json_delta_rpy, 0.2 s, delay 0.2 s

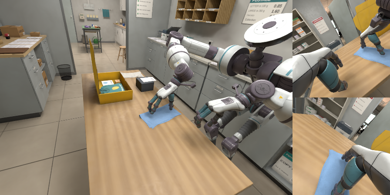R 793 -38 41, 6 2 -100, 100 3 6, 117, tips 22 -10 153, 29 127 154, 6 128 154. L 701 199 108, 24 -13 -96, -95 16 -26, 56, tips 21 -20 153, 30 -96 154, 5 -96 155. Base. Camera 1178 534 525, -37 -77 -52, -92 39 7

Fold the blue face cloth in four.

{"right": {"position": {"x": -11.0, "y": -8.0, "z": 3.0}, "rotation": {"roll": 1.5, "pitch": -1.6, "yaw": 1.8}, "grip": 0.88, "thumb": {"thumb_x": -0.1, "thumb_y": 4.5, "thumb_z": 1.0}, "index": {"index_x": 0.1, "index_y": -3.2, "index_z": 0.8}, "middle": {"middle_x": 0.1, "middle_y": -1.4, "middle_z": 0.0}}, "left": {"position": {"x": -2.7, "y": -14.0, "z": -2.4}, "rotation": {"roll": -0.5, "pitch": -0.2, "yaw": -0.4}}}
